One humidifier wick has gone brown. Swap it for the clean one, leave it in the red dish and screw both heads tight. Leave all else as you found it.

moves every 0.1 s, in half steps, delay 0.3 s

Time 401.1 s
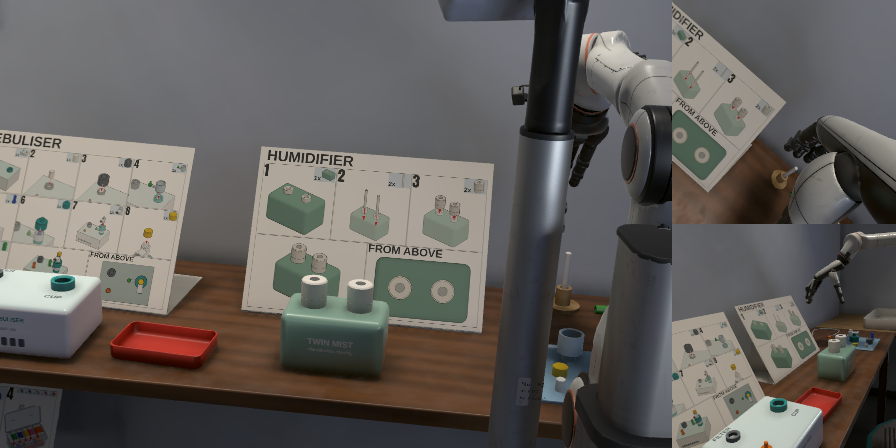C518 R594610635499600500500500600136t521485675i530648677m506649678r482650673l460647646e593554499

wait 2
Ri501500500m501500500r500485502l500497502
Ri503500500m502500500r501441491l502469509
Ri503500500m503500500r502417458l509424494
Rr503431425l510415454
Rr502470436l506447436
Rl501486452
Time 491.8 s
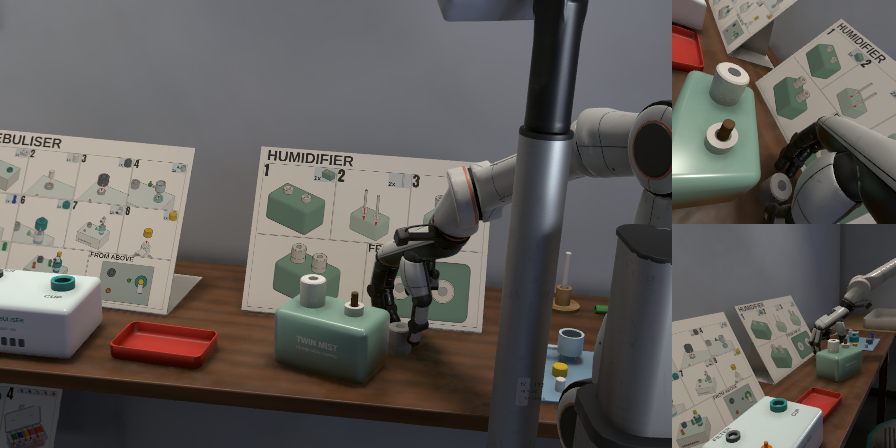C518 R536656618500600500451500587049t521531677i533601678m509602678r486555591l469555584e599553507

R477412475504526499500t500509498i500496499m500496499r500501499l500500499
R466416463506530501500t500499500i500499500m500499500r500500501l501500500
R453430453507532500500t500501500i500498500m500498500r500500501
R444444444507532500500t501509498i499494499m500494499r500500499l500500499
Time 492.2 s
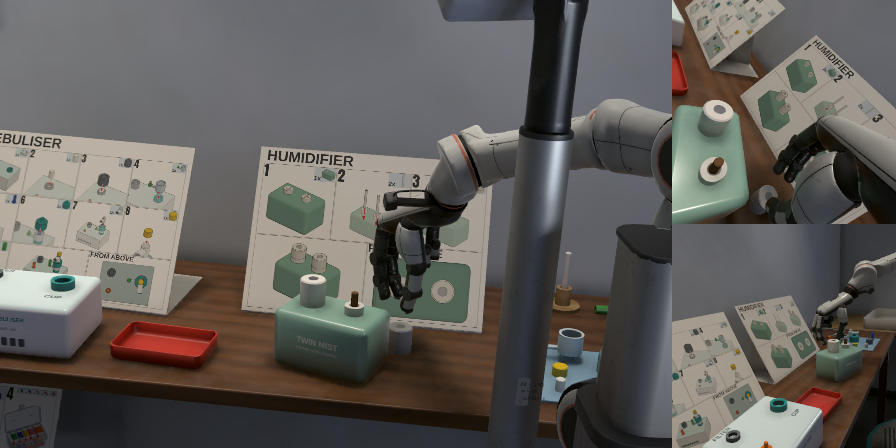C518 R534640616500600503463497593029t521541677i533592678m509591678r486557593l470555585e603554500

R443466445506528501500t500500501i500499500m500499500r499500500l500501500
R448482449504524502500t500501500i500499500m500499500
R463496463501516502500t501512497i500494499m500494498r500500498l500501498
R475502476498508501500t500500501i500499500m500500501r500500501l500499500
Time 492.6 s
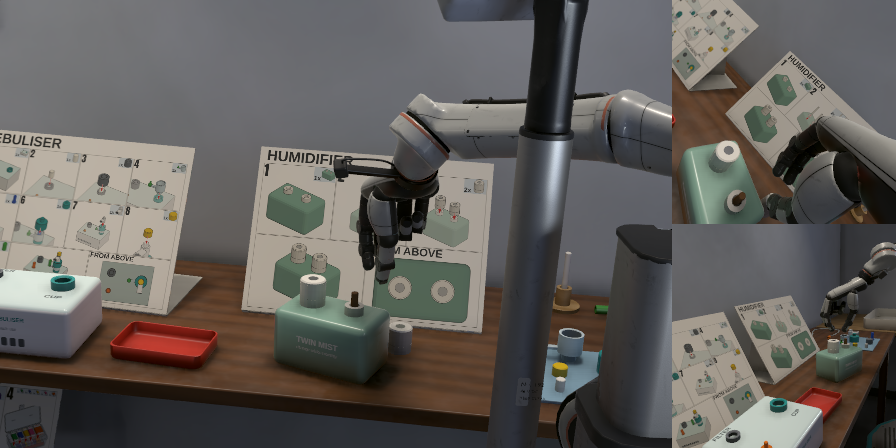C518 R523626605500600509486491599020t522547675i533588677m509588677r486557593l470555584e611556500

R489504488497504500500t500504500i500499500m500498500r500500499l501500499
Rt499492502i501504501m500504501r500500502l501499501
Rr500500501
Rm500503501l500500501
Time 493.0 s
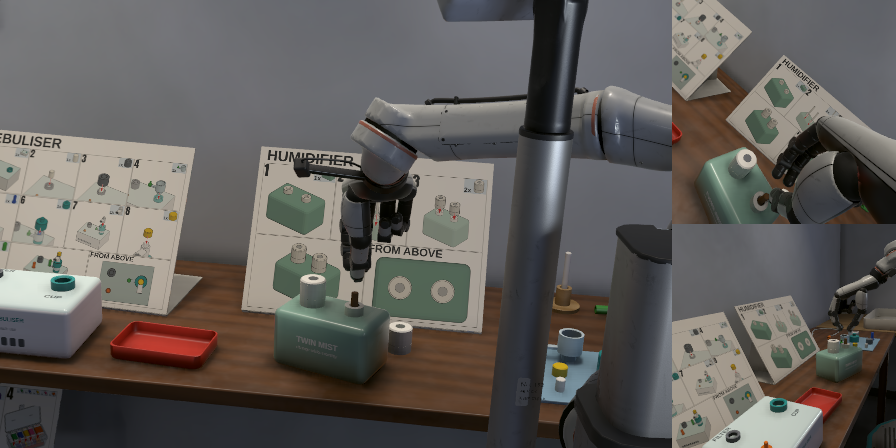C518 R516625599500599511498489599016t522549675i533586677m509586677r486557593l469555584e611555506

Rt500499500i500499500m500500501
R502506499i500499500
R502514499m500499500
R502524499
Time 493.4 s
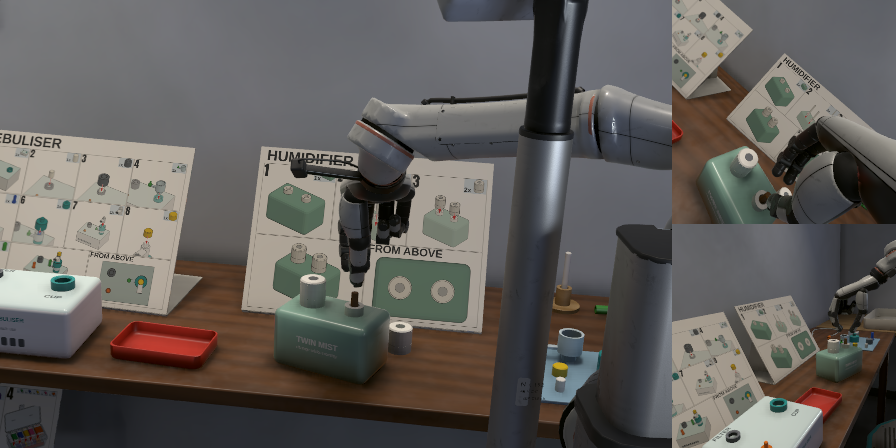C518 R516626598500599511498489599024t521544676i534589678m509589678r486557594l470555585e610555506

R502532499
R502534499
R502528499
R502520499
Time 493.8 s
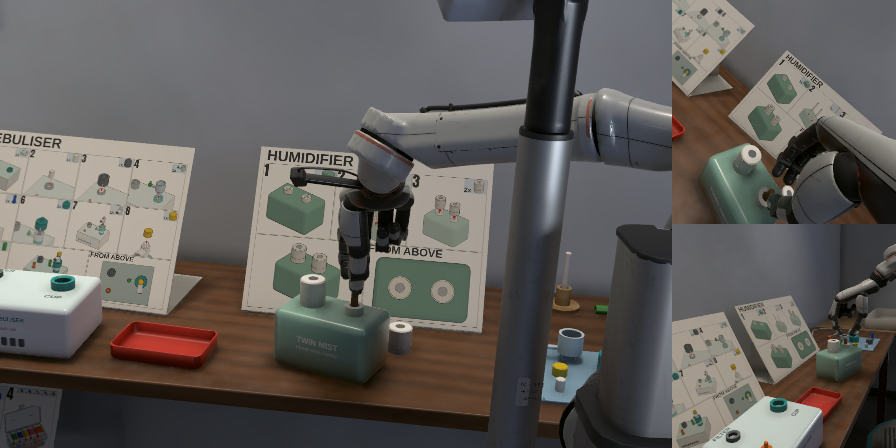C518 R516630598500599510498490599022t521545676i534588678m509588678r486557594l470556585e610554506

R503512500
hold
hold
hold
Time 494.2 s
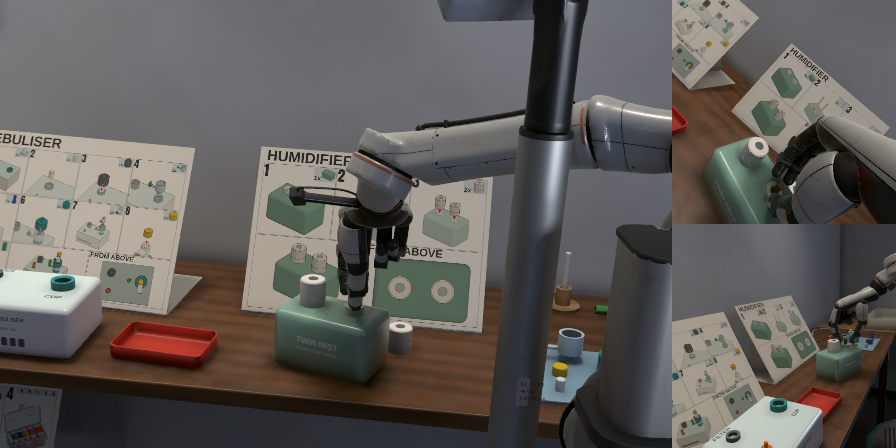C518 R516635598500599511498489599022t521545676i534588678m509588678r486557594l470556585e609554507

Rt500504500i500496500m500495500
hold
Ri500496500m500495500
Rt500503500i500496500m500494499
Rt500503500i500496500m500495500
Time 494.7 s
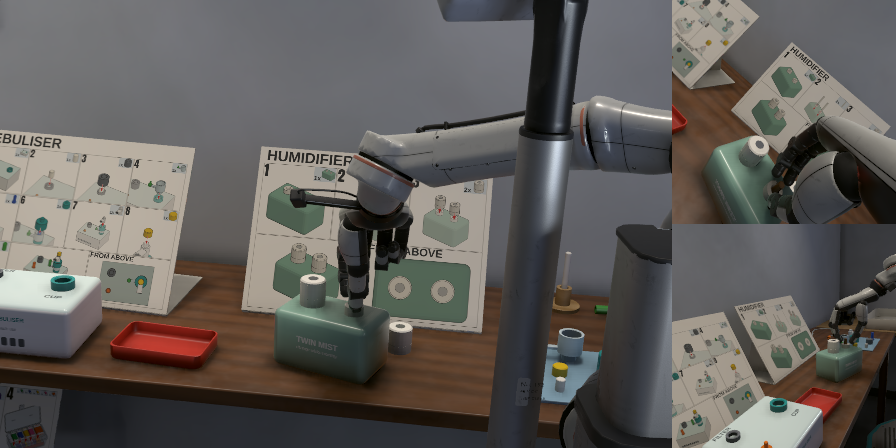C518 R516636598500599510498490599018t521547676i534586678m509586678r486557594l470556585e609554507

Rt500503500i500495500m500495500
Rt500503500i500495500m500495500
Rt500503500i500495500m500495500
Rt500503500i500495500
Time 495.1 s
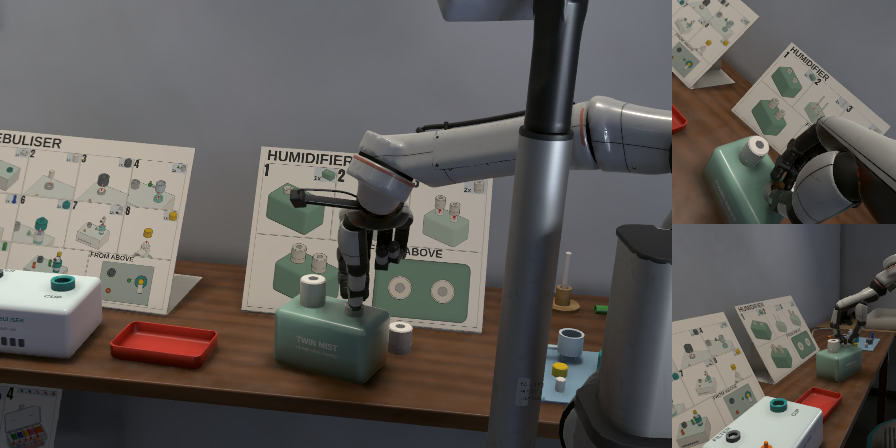C518 R516636598500599510498490599008t522551676i534581678m509579678r486557594l470556585e609554507

Rt499500500i499499500m500499500
R502500499t500504499i499499499m500499499r500500498l501500498
Rt500506498i499499499m500498498r500500496l501500496
Rt501507498i499497499m500497498r500500496
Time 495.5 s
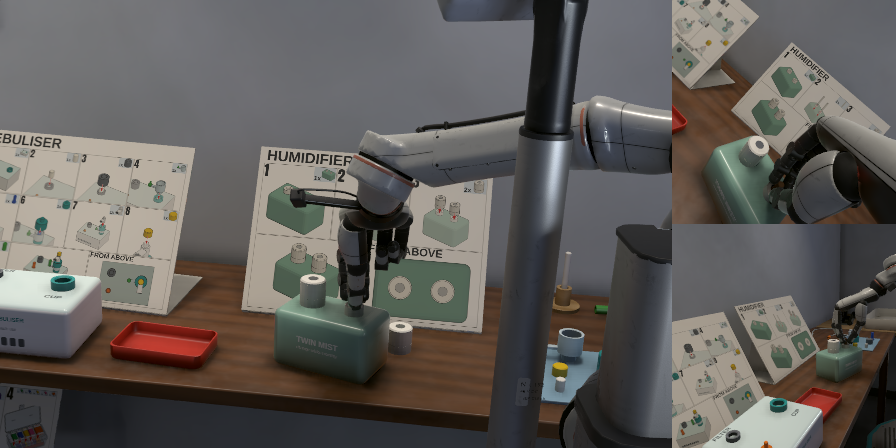C518 R516636598500599511498490599001t522553677i534576678m509574678r486557594l470556585e609554507

Ri499496499r500500496l501501496
Rt500505499r500500496l501501496
Rr500501496
Rr500501496l500501497
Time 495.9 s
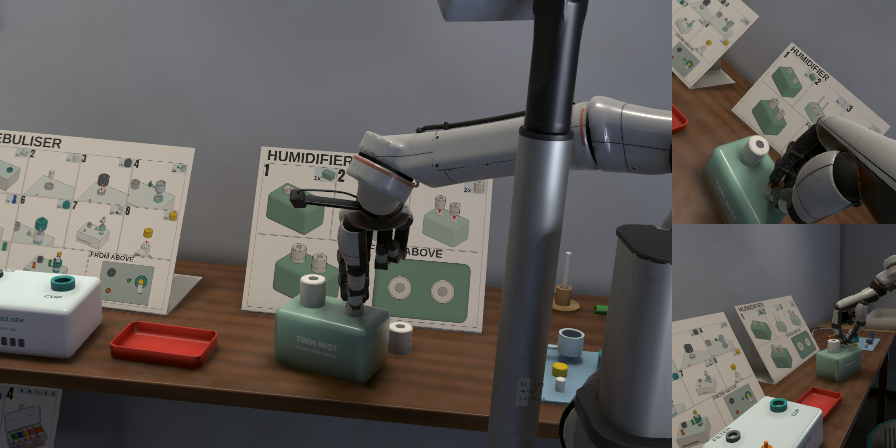C518 R516636598500599510498490599000t522554676i534576678m509574677r486557590l470556581e609554507

R501496502
R501492502r500501497l500501497
R502480499
R502464499r499502498
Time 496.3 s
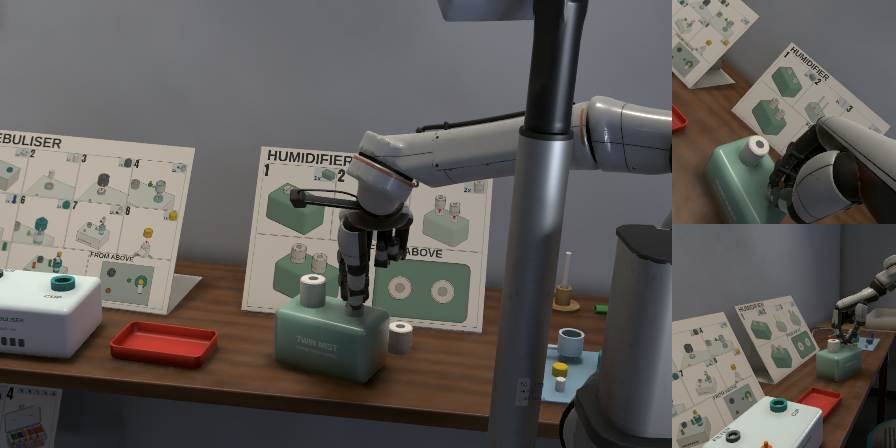C518 R516636598500599510498490599000t521554676i534576678m509574677r486557585l470557577e609554507

R503444500
R503428500
R503424500
R501430502
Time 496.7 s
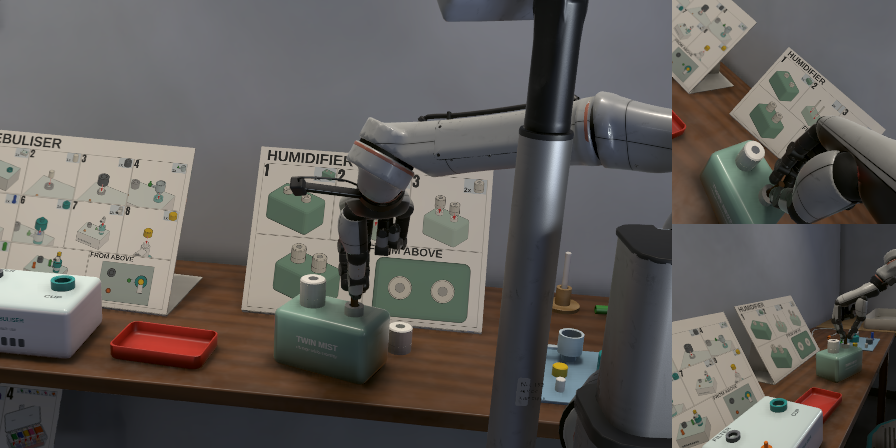C518 R516630598500599511498489599000t521554676i534576678m509574677r486559582l470558574e610554507

R501446502
R502464499
R502480499
hold
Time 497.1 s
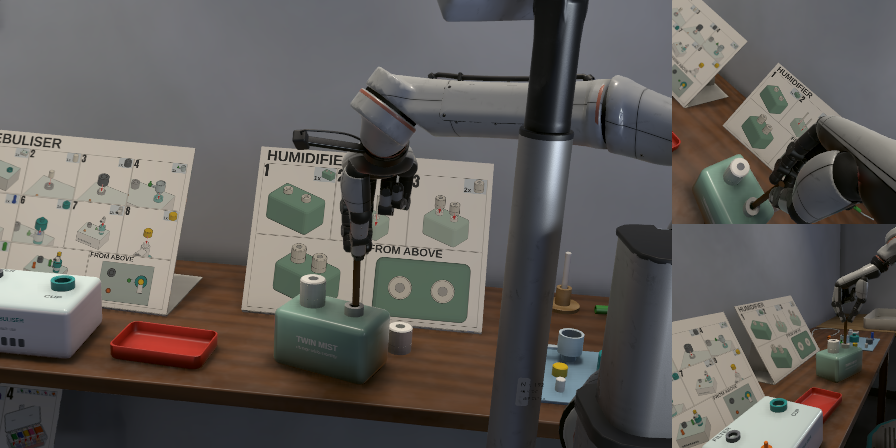C518 R516614598500599511498489599000t521554676i534576678m509574677r486559582l470558574e611555506

hold
hold
hold
R491498494501502504500
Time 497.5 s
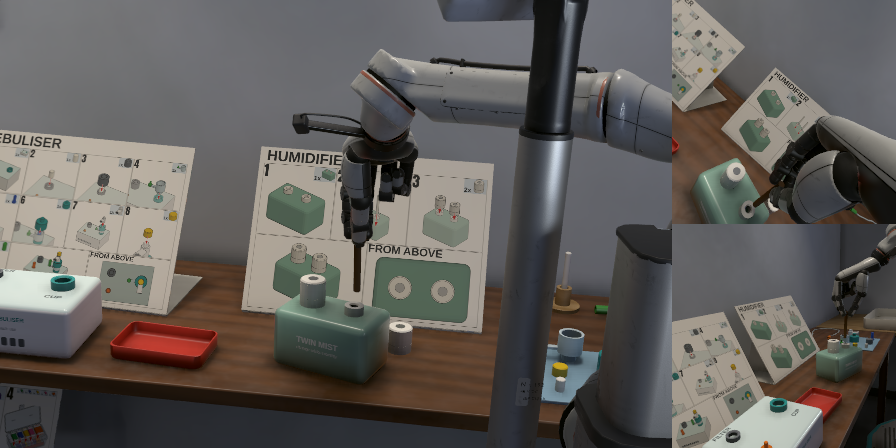C518 R516611598500599510498490599000t521554676i534576678m509574677r486559582l470558574e611555506

R478498487503504508500
R459500478505508511500
R440504469507512517500
R422512468508514521500
R410520469509516526500
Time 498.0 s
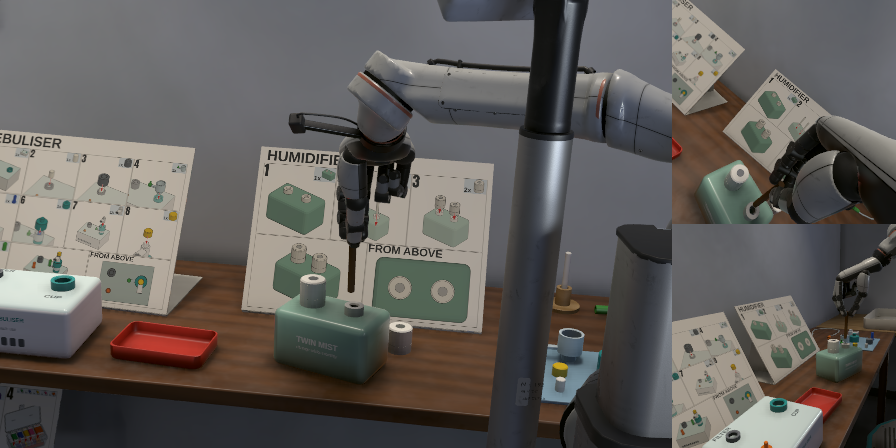C518 R513611597498599512500488599000t521554676i533576678m509574677r486559582l470558574e611555507

R406528477507516527500
R406534487507516527500
R406540497506516528500
R410544506506516528500
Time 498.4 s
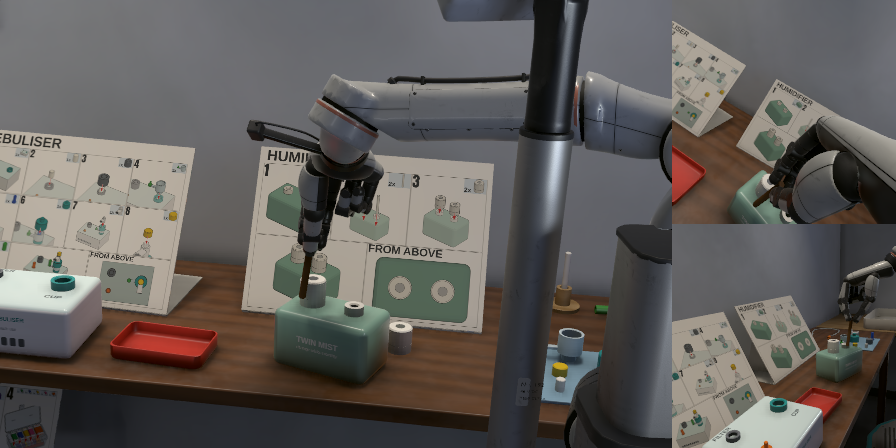C518 R496613590485597519513483598000t521554676i533576678m509574677r486559582l470558574e605553512

R414546518505516531500
R414548528505514531500
R417544536505514531500
R422542542502514530500
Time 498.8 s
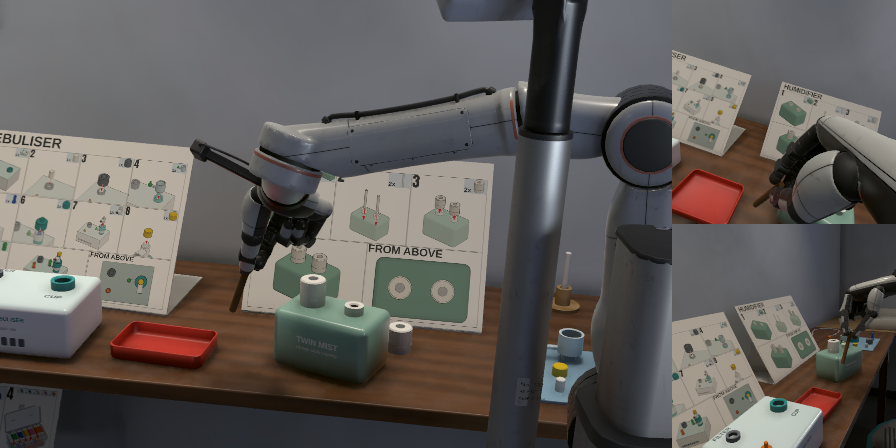C518 R475621590469591527529482594000t521554676i533576678m509574677r486559582l470558574e588553517

R432536545503512528500
R445530543502510523500
R464518532503506518500
R479508523501504512500
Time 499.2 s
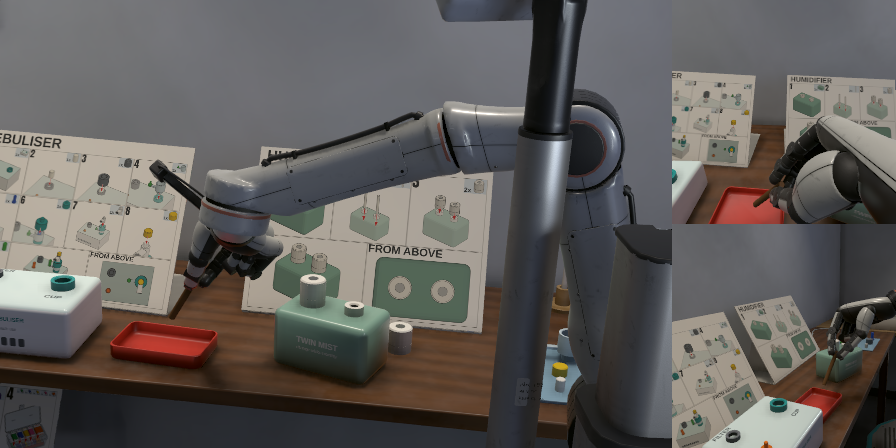C518 R455631597454582535544487589000t521554676i533576678m509574677r486559582l469558574e570556521

R494502512500502507500
hold
R503498500
hold
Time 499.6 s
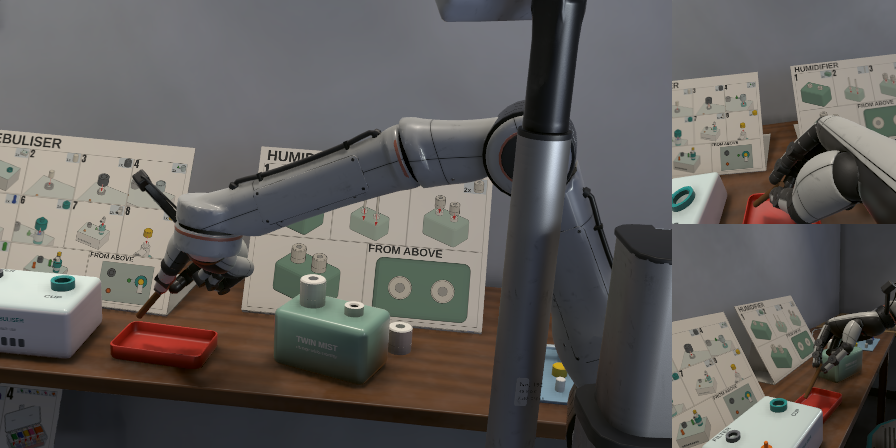C518 R445636604446575539551492586000t521554676i533576678m509574677r486559582l469558574e560560525

hold
hold
R502502499
R503508500
R504520499
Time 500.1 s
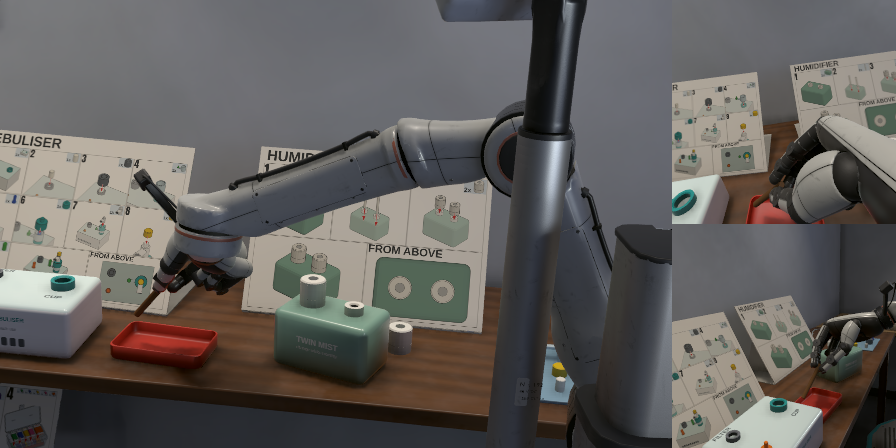C518 R444636605445574539551493586000t521554676i533576678m509574677r486559582l469558574e560560525

R507528500
R509534498t501506498i500497499m499498500r500501499l500501500
R510536497
R514538495
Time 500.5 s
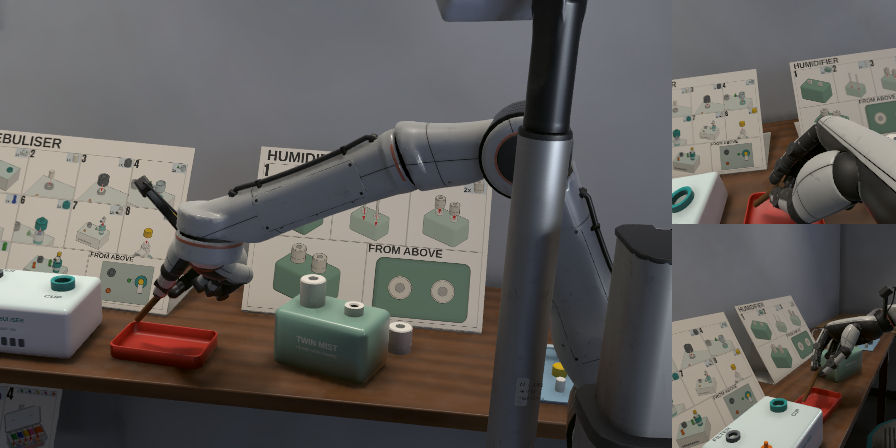C518 R445640605445574539551493586000t521554676i533576678m509574677r486559582l470558574e560560525

R515534494
R517528493
R516526491502500499500t501503499i499498499
R516524491t500501500i500499500m500499500
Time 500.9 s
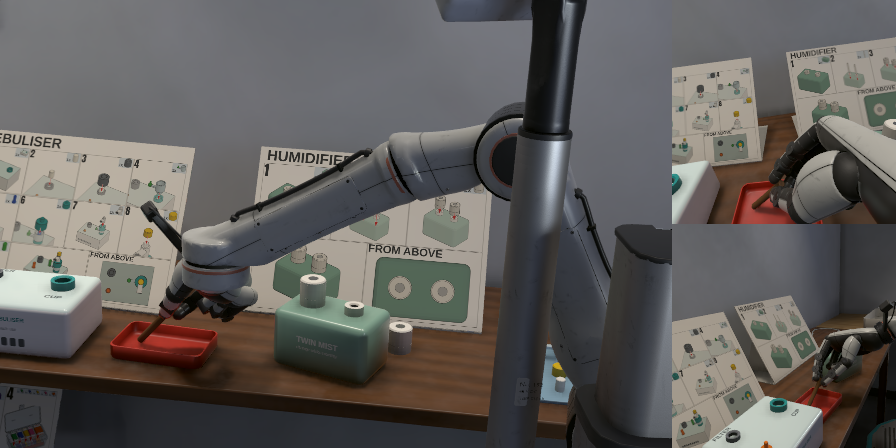C518 R447648604445574539551493586000t521555676i534576678m508573678r486560582l469559574e559561525

R514522492t500499500i500501500m500501500
R512520496499498498500t500498500i500501500m500502500
R509516496t500498500i500502500m500502500
R508510497502498499500t500497500i500502500m500503500
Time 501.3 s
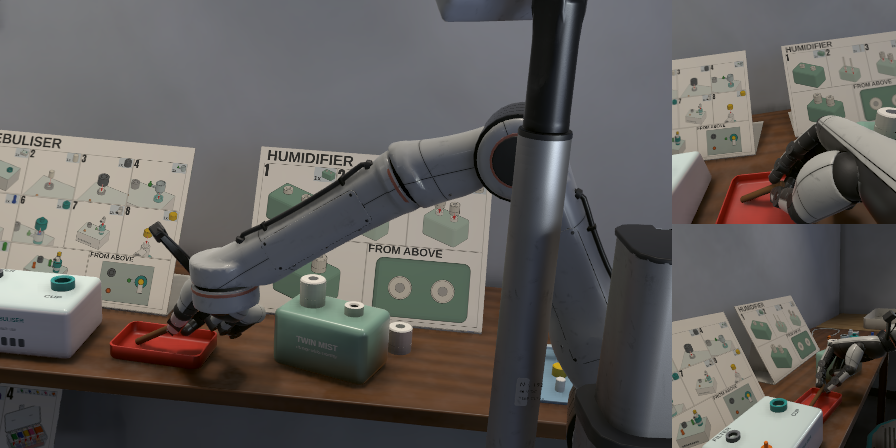C518 R450654603445574540551492586000t521554676i535577678m508574678r486560582l469559574e558561525

R504506499t500494500i500507499m500508499r500499502l500499502
R503502500498502501500t500489500i501513499m500518499r500500504l501498505
R503500500t500491500i500514499m500517498r500499505l500499505
R502498499497502500500t500496501i498510500m501512500r500500505l501498506
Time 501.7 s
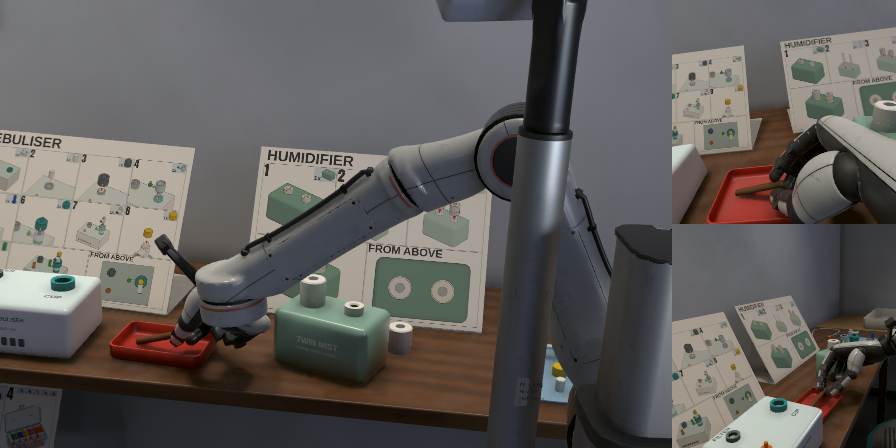C518 R452657602445574539549491586006t521552676i535580678m508577679r486560582l469559574e558561525

Ri498501501m501500501r500500504l501498505
Ri499496501m500496501r500500503l501498504
Rr500500503l500500502
Rm500498500l500500502
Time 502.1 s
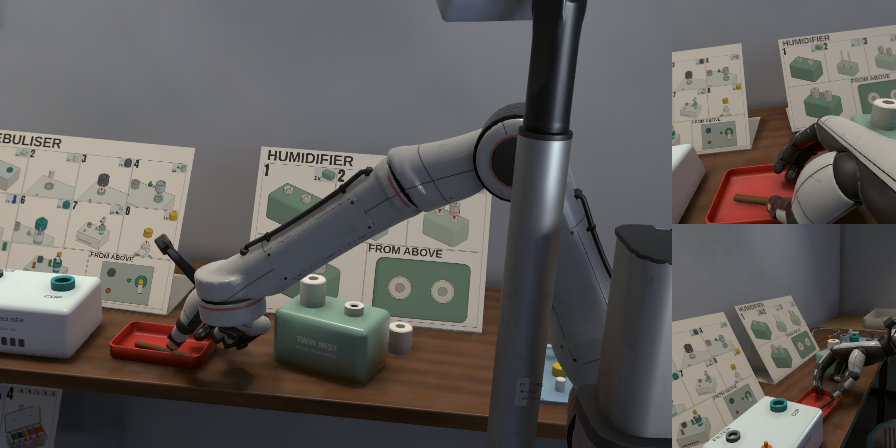C518 R452657602445574539551492586032t521542677i534595678m509595677r486559588l469556581e558561525

Rr500499502
hold
Rr500499501
R501498502r500499501
Rr500499501
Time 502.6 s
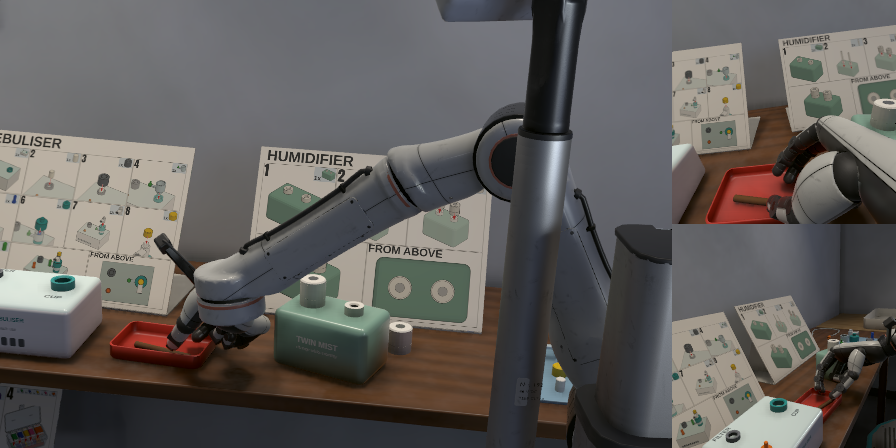C518 R452657602445574539551492586026t521543677i534590678m509590678r486558592l469555585e558561525

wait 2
R508492497
R512486493
R520474490499500498500
R526462488498500497500t500501500i500499500m500499500
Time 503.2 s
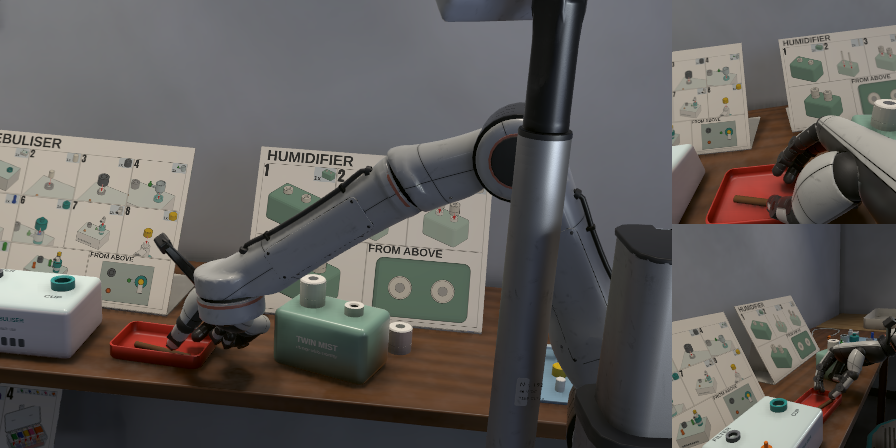C518 R452657602445574539551492586026t521543677i534590678m509590678r486557594l469555585e558561525

R533444488498500494500
R538430492498498494500
R547420500497498492500
R555420511497498490500
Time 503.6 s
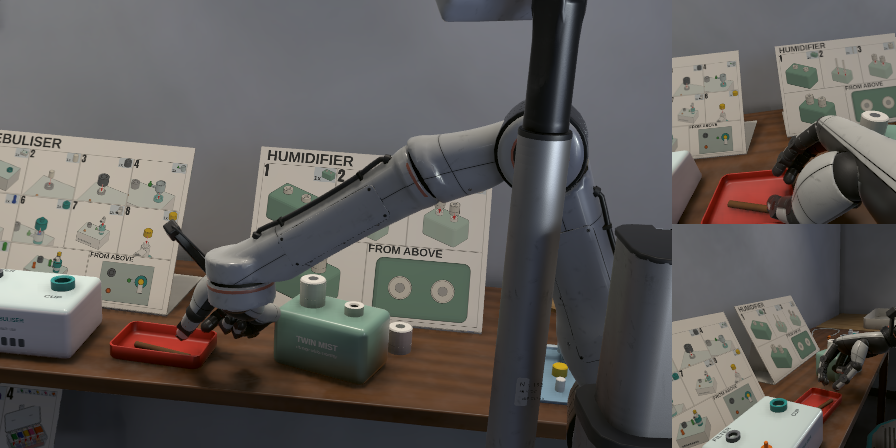C518 R456651600447575538551492586025t521543677i534590678m509590678r486557594l469555585e564558523

R566424519498496487500
R575434524498496487500
R582440531497498490500
R586448533497498490500
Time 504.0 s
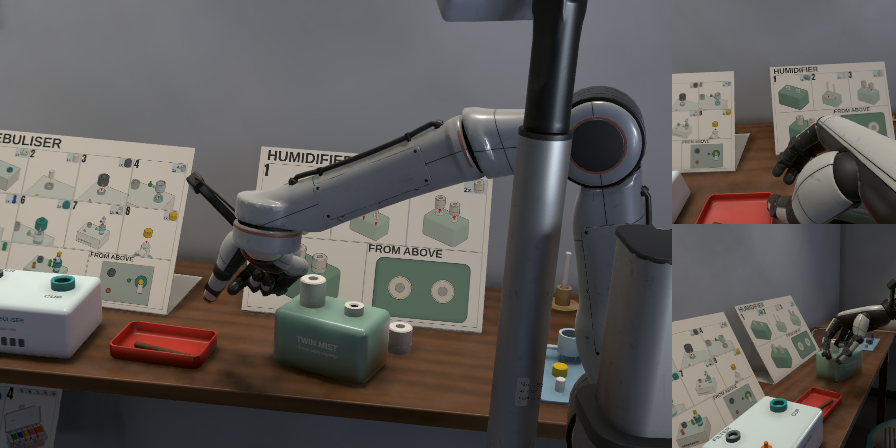C518 R467634600451579536548490587024t521544677i534589678m509590678r486557594l469555585e578554520

R590458535498498487500
R592462537498498487500
R594468540497498490500
R595472542497496490500
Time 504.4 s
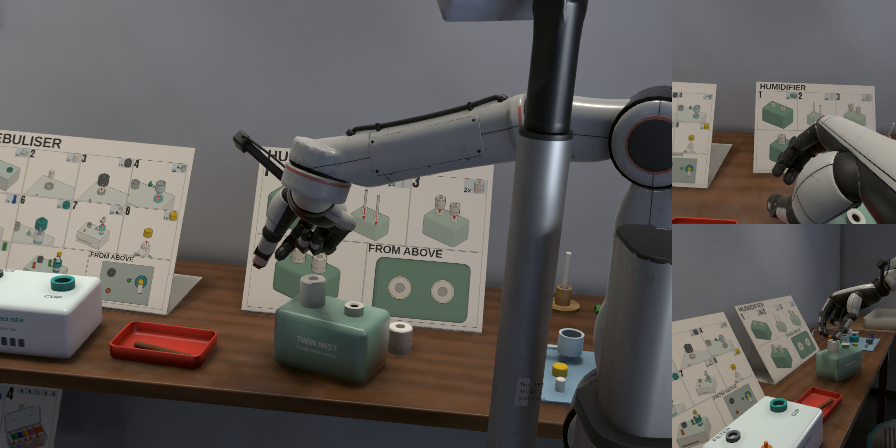C518 R486622607457584532544488589024t521544677i534589678m509590678r486557594l469555585e594553516

R594476540498498487500
R595478542498498487500
R594482543499498488500
R596484543499498488500
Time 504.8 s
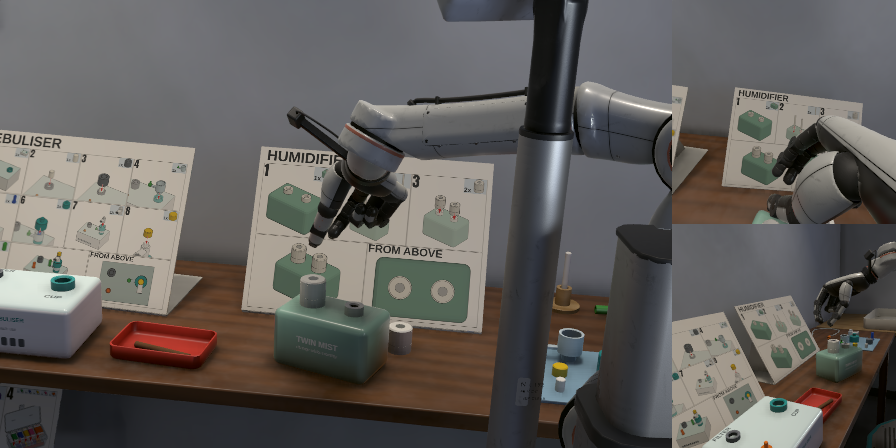C518 R506616616463588529540487591024t521544677i534589678m509590678r486557594l469555585e605554509

R596486543498498487500
R598488545498498487500
R595492545499498488500
R593496546497498490500
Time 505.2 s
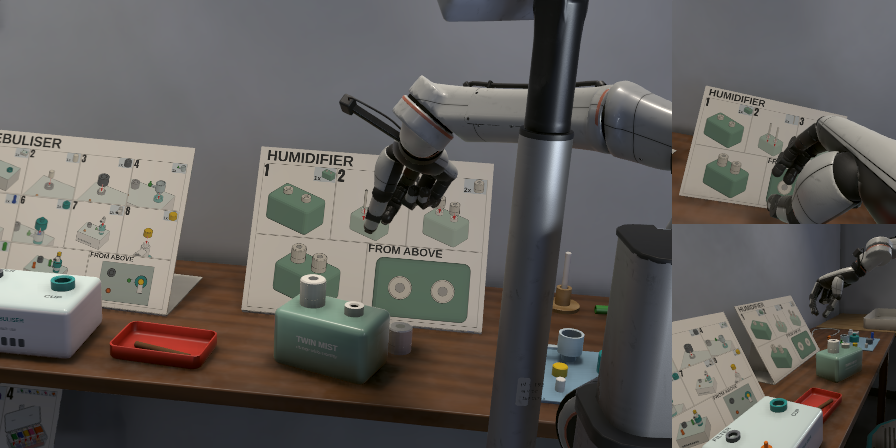C518 R527612625470592525536486592024t521544677i534589678m509590678r486557594l469555585e609555501

R593498546496498488500
R596500546498498487500
R596502546499498488500
R595506549499498488500
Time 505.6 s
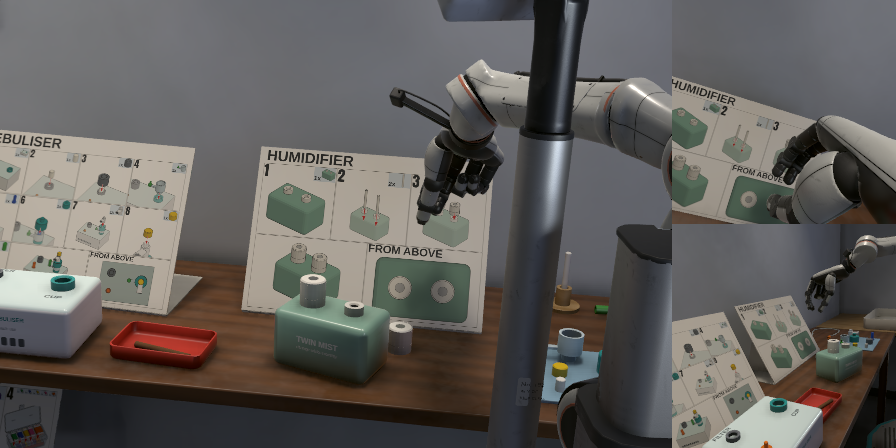C518 R548611635476595522532486594024t521544677i534589678m509590678r486557594l469555585e605555496

R593510549496498488500
R593512549496498488500
R593516549498496487500
R593520549498496487500
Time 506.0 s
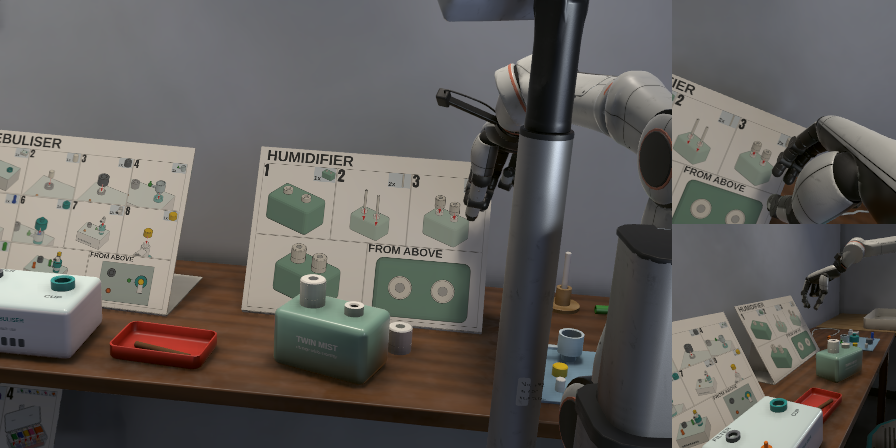C518 R569612645483597519528486595024t521544677i534589678m509590678r486557594l469555585e598554499

R591524550496498488500
R587528550497498490500
R581536550497496490500
R578542549497496490500
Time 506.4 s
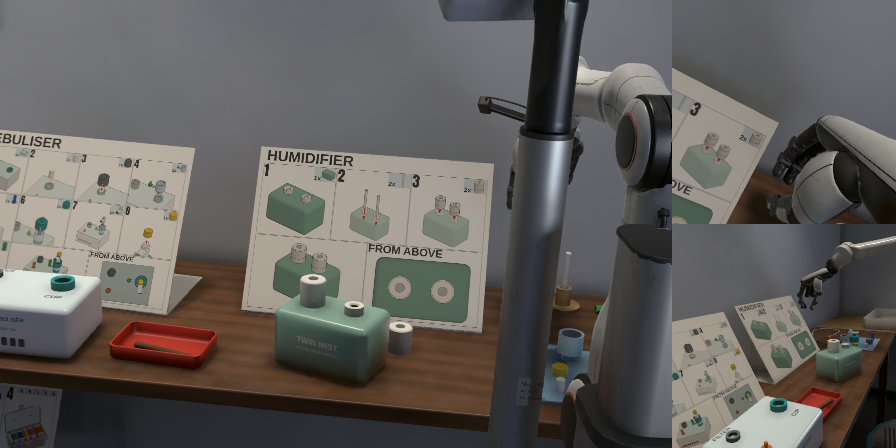C518 R589616656491598515523488597024t521544677i534589678m509590678r486557594l469555585e594553509

R568544545497498490500
R553540535498498491500
R535530524500498493500
R521520515
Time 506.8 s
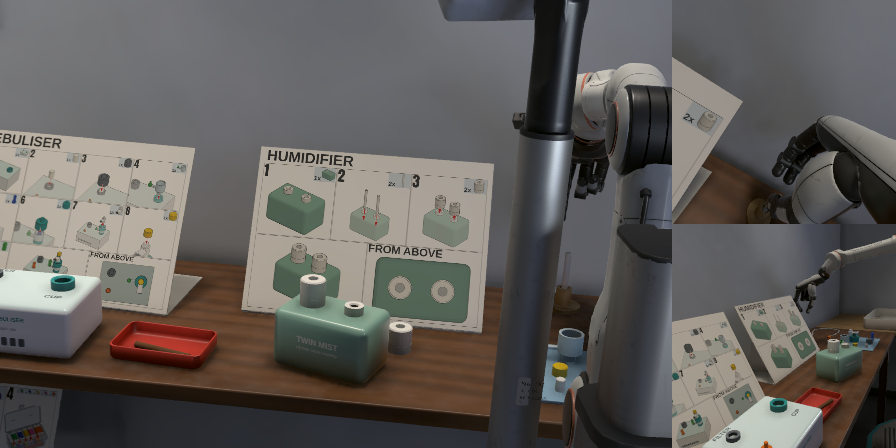C518 R607624667497599511519490598024t521544677i534589678m509590678r486557594l469555585e595553523

R506510505
hold
R499498498
hold
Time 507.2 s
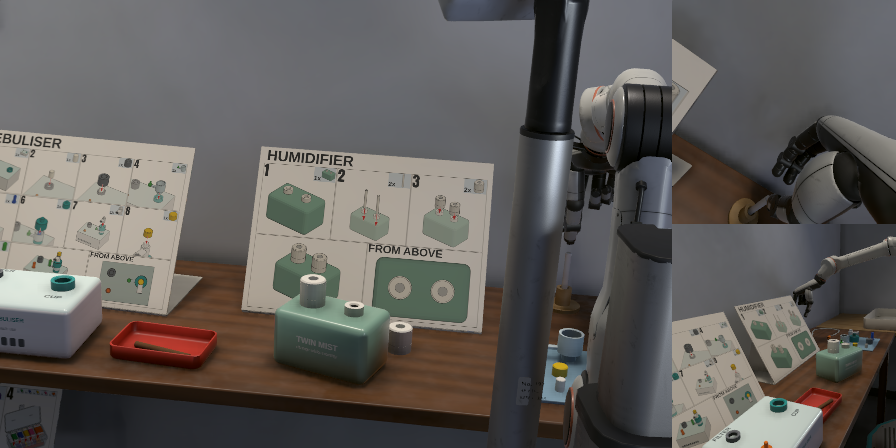C518 R615630672501600510517490598024t521544677i534589678m509590678r486557594l469555585e597554531

hold
hold
R499500498
R498500497
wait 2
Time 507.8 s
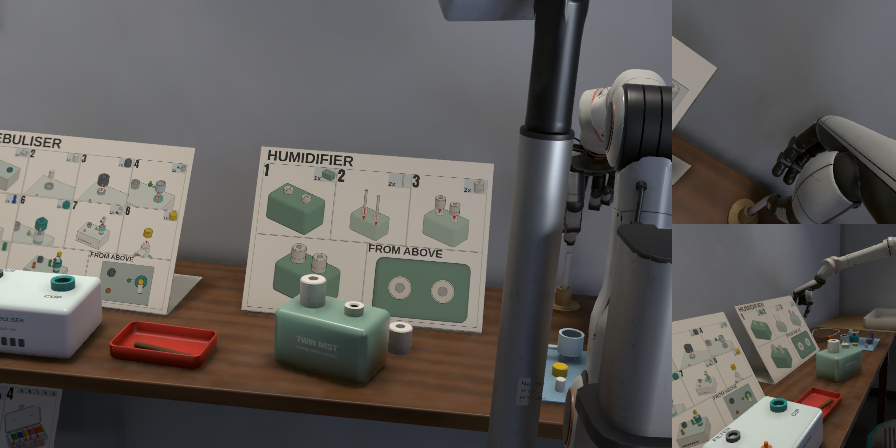C518 R614630672501599510517490598024t521544677i534589678m509590678r486557594l469555585e597554531

hold
R502502499t500501500i500499500m500499500
R503508498
R502518496499500498500m500499500
R502524496
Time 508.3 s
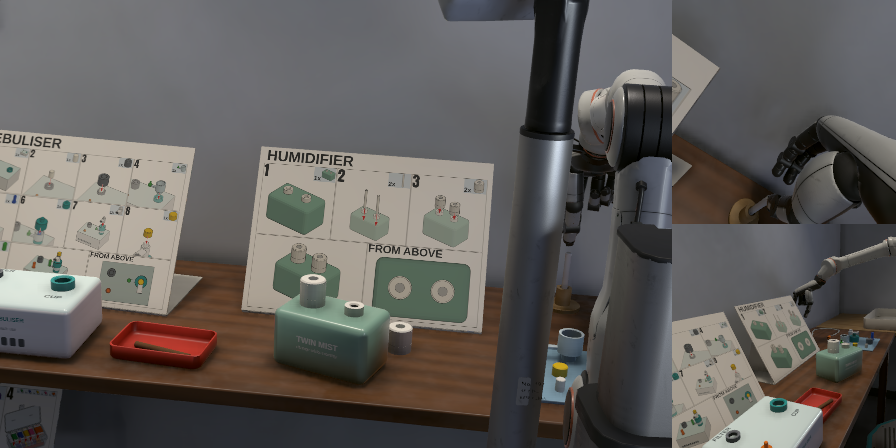C518 R614630672501599510517490598024t521544677i534589678m509590678r486557594l469555585e597554531

R503530498
R505532496
R502528496
R502520496
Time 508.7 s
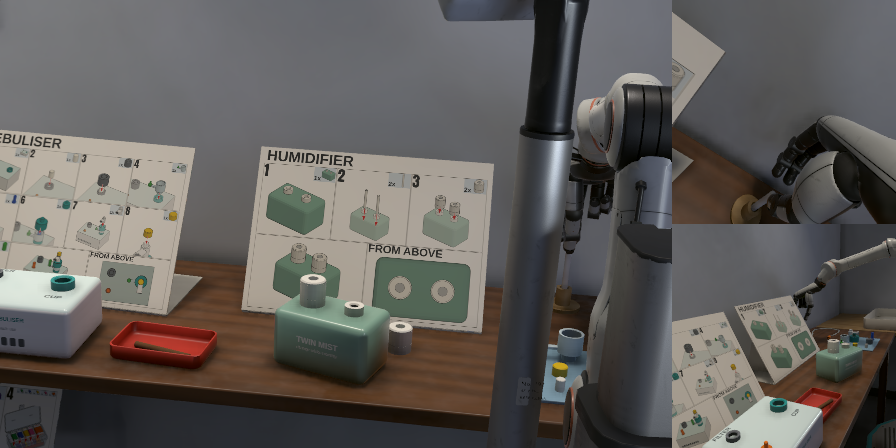C518 R615635672502599510517490598022t521545677i534588678m509588678r486557594l469555585e597554532

R502512499
R500508497
hold
hold
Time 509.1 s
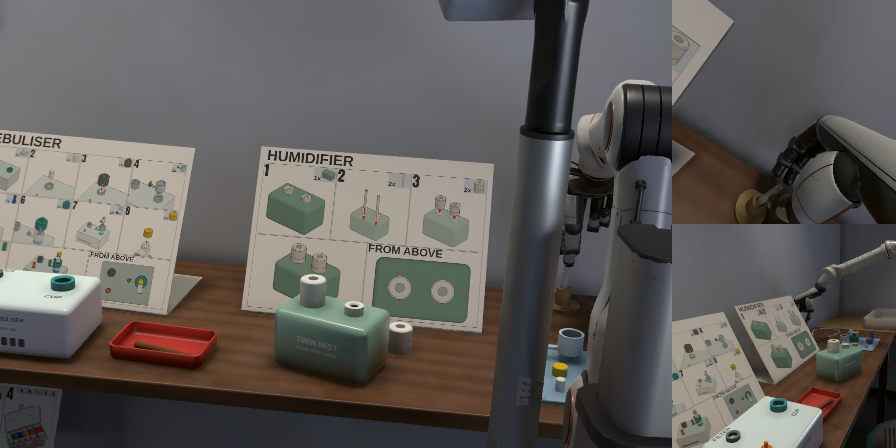C518 R615641671502600510517490598022t521545677i534588678m509588678r486557594l469555585e597554533

hold
Rt500506500i500494500m500495500
hold
Rt500506500i500494500m500495500
Rt500506500i500494500m500495500
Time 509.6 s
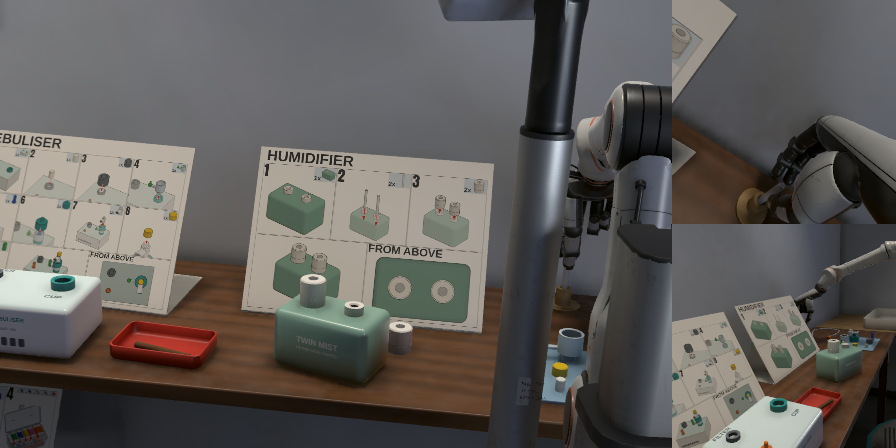C518 R615641671502600510517490598022t521545677i534588678m509588678r486557594l469555585e597554533

Rt500505500i500494500m500495500
Rt500506500i500493500m500495500
Rt500506500i500494500m500495500
Rt500501499i500498499m500498500
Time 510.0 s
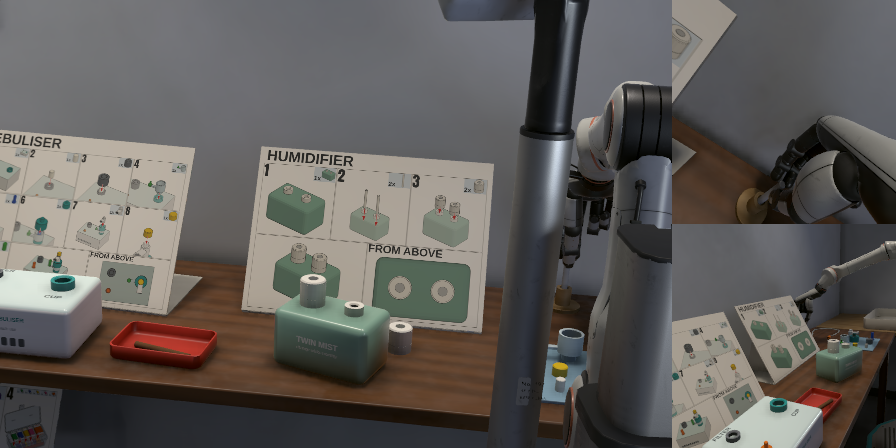C518 R615641671502599510517490598008t521552677i534581679m509582678r486557594l469555585e597554533

Rt500505498i499497498m500498499r500500499l501500499
Rt501508497i499496498m500497498r500500496l501501496
hold
Rr500500496l501501496
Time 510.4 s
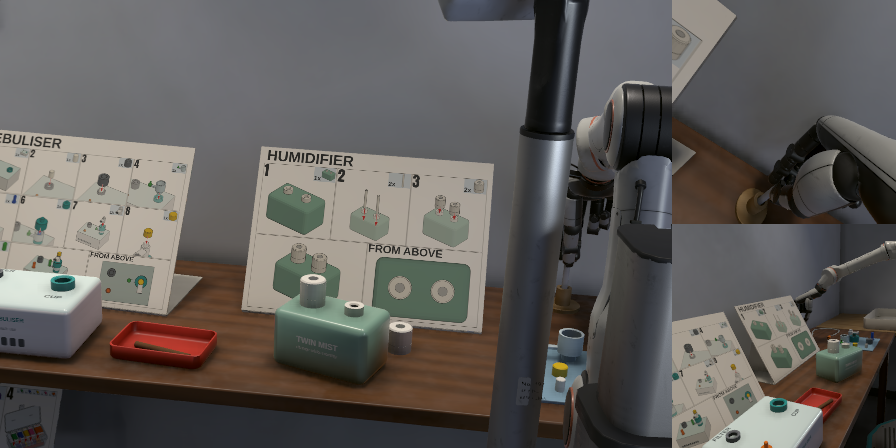C518 R615641671502599510517490598000t521555678i534575679m509578679r486557594l469555585e597554533

Rr500500496l501501496
Rr500500496
Rr500501496l500501497
R500496500t501511497i498495498m499495498r500501496l500501497
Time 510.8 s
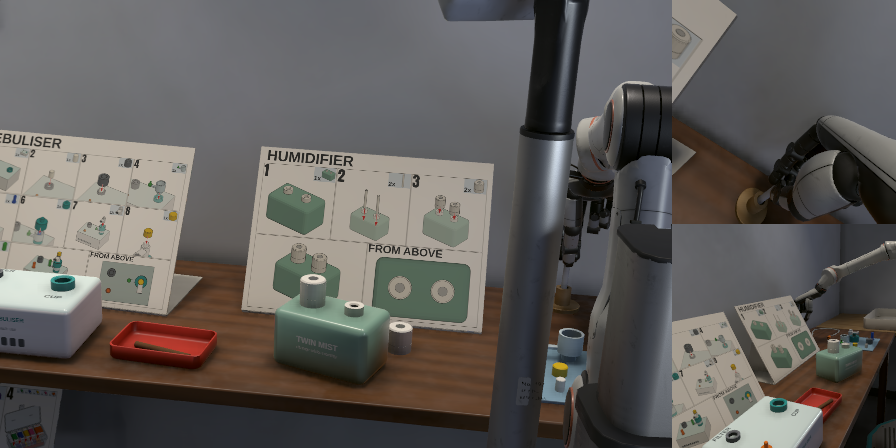C518 R615641671502600510517490598000t521556677i534575678m509578678r486557589l470556581e597554533

R500492500t501512496i498494498m499495497r500501496l500501497
R502480499t501512496m499494497l500501497
R500466497t501512496r499501497
R500456497m500495498r499502498l500501498
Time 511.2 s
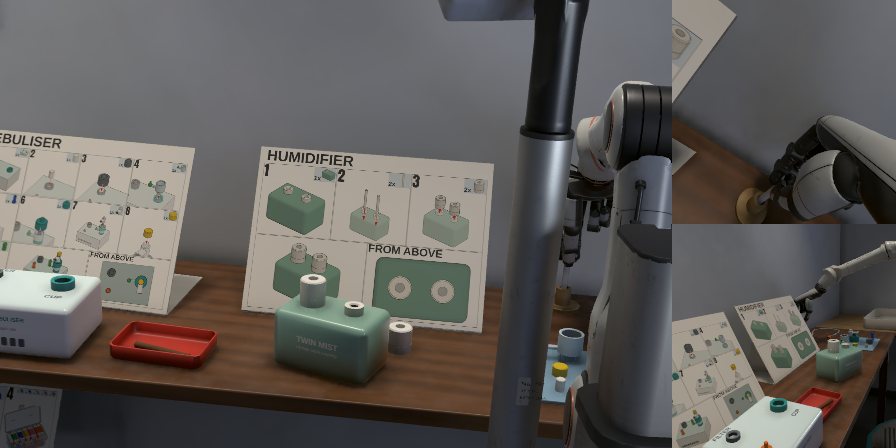C518 R615641671502599510517490598000t521556677i534575678m509578678r486558584l470558576e597554533

R502450499
R502456499
R499468498r500502499
R499482498
